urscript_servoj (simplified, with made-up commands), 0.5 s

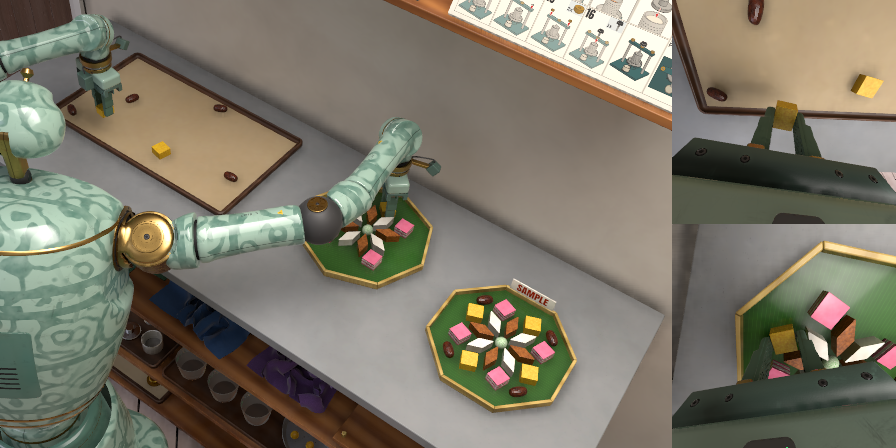R joints 140 78 -120 56 -122 114 15, 486 -681 31, -1 0 -100, -97 -25 1, 35. L joints 121 6 -86 67 140 -123 66, 616 12 93, 0 1 -100, -62 -78 -1, 26. Torso joints 120. Base. Camera -804 -610 1377, 67 2 -74, 12 -99 8
right: servoj([2.4402, 1.3575, -2.0869, 0.9830, -2.1339, 1.9817, 0.2679])
right: rq_move(173)
left: servoj([2.1175, 0.1103, -1.4955, 1.1719, 2.4445, -2.1535, 1.1552])
left: rq_move(194)
set_torso([0.120])
set_base([0.000, 0.000, 0.0000])

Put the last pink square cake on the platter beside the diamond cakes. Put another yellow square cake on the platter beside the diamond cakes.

right: servoj([2.5540, 1.3291, -2.0970, 0.9727, -2.2446, 2.1361, 0.1828])
left: rq_move(198)
set_base([0.000, 0.000, 0.0001])
